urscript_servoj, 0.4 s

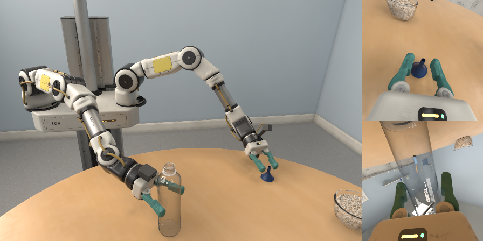R joints -41 77 -21 42 -45 -25 59, 654 274 101, 62 74 -26, -76 64 0, 72. L joints 72 63 18 81 100 40 34, 481 620 43, 93 16 -34, 17 -99 0, 34. Torso joints 534. Camera 1138 210 549, -89 16 -43, 17 99 2
servoj([-0.7148, 1.3443, -0.3606, 0.7344, -0.7898, -0.4425, 1.0303]) # right
rq_move(0) # right
servoj([1.2634, 1.0957, 0.3180, 1.4092, 1.7420, 0.7013, 0.5993]) # left
rq_move(136) # left
set_torso([0.534])

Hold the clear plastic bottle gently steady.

servoj([-0.7133, 1.3510, -0.3599, 0.7210, -0.7953, -0.4377, 1.0381]) # right
servoj([1.2615, 1.0955, 0.3176, 1.4067, 1.7394, 0.6993, 0.6045]) # left
rq_move(228) # left
